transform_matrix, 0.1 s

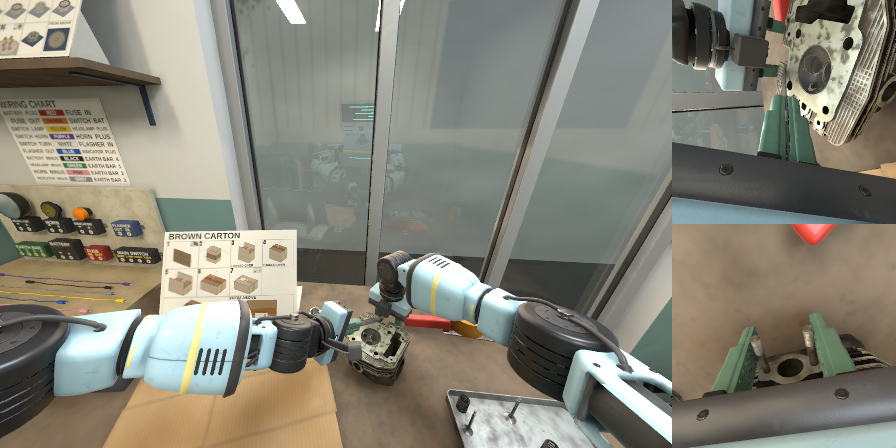R 664 -221 39, 1 1 -100, -74 -68 -2, 47. L 595 -109 136, 55 -67 -50, -32 38 -87, 1. Base. Head -7 23. Camera 204 -12 570, 91 -12 -39, -13 -99 0
right matrix: 0.677 -0.736 0.012 0.664 -0.736 -0.677 0.014 -0.221 -0.002 -0.019 -1.000 0.039; gripper: 0.047
left matrix: -0.772 -0.321 0.548 0.595 -0.635 0.378 -0.674 -0.109 0.009 -0.868 -0.496 0.136; gripper: 0.001
base: 0.000 0.000 0.000
head: -0.129 0.403

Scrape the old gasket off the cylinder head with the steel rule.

right matrix: 0.675 -0.737 0.009 0.664 -0.737 -0.675 0.010 -0.221 -0.001 -0.013 -1.000 0.039; gripper: 0.037
left matrix: -0.767 -0.346 0.540 0.580 -0.641 0.388 -0.662 -0.091 0.020 -0.855 -0.519 0.120; gripper: 0.000
base: 0.000 0.000 -0.001
head: -0.127 0.403
